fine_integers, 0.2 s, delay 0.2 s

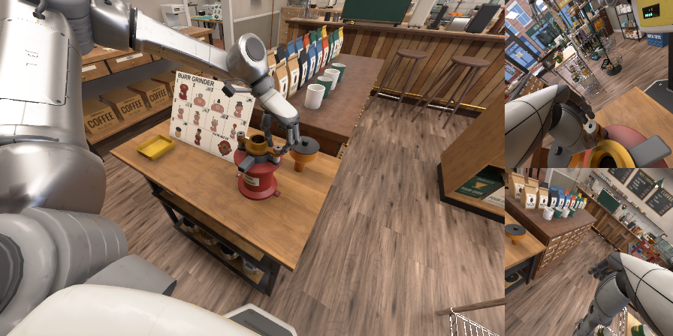R 406 -388 444, 0 0 -100, 100 0 0, 104, tips 9 -10 133, 25 112 135, 7 113 135, -11 113 131. L 532 143 217, 0 0 -100, 11 99 0, 26, tips 15 -30 133, 25 -73 135, 7 -72 135, -11 -46 60. Base. Head 25 45. Camera 127 34 546, 64 29 -71, 42 -91 0
40583,-38815,44420,-22188,-22210,-4,10370,876,-996,13308,2490,11223,13492,653,11267,13535,-1139,11307,13135,53180,14276,21724,1757,31327,74,2632,1527,-3018,13344,2530,-7335,13513,651,-7206,13499,-1090,-4632,6025,0,0,0,4326,7913

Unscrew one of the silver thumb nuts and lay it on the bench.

40641,-38857,44380,-22191,-22211,2,10370,877,-993,13309,2491,11221,13493,655,11266,13535,-1140,11305,13136,53309,14094,21859,15627,27257,1,2737,1513,-2834,13343,2531,-7326,13519,654,-7204,13457,-1090,-4482,6375,1,21,1,4331,7912
